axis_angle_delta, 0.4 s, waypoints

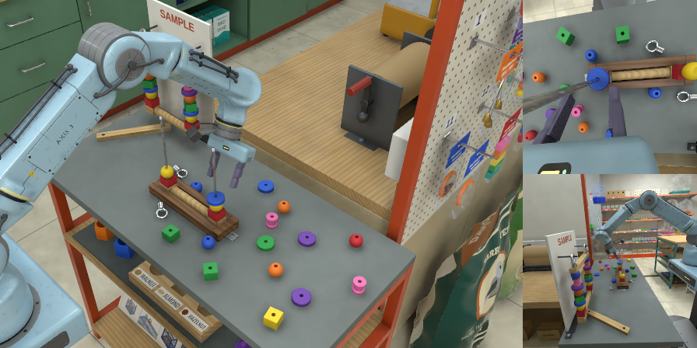R 581 -40 142, -49 -6 -87, -11 99 0, 54. Camera -66 -765 963, 57 51 -65, 68 -73 2

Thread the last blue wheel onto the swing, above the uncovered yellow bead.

position: 3.4 0.1 0.9; rotation: 0.00 0.00 1.00 17.5
